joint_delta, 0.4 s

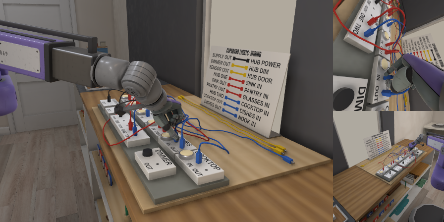R joints 54 81 97 44 -74 -122, 513 -417 911, 32 -26 -91, 64 77 1, 0, tips 7 42 120, 21 59 122, 6 33 70, -8 29 64, -17 31 57. Torso joints 687. Base. Camera 118 -1005 1212, 51 81 -30, 84 -54 -1

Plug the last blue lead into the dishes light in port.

R499496502497505497500t510519491i499480492m500500501r499500499l501501501 B500500500
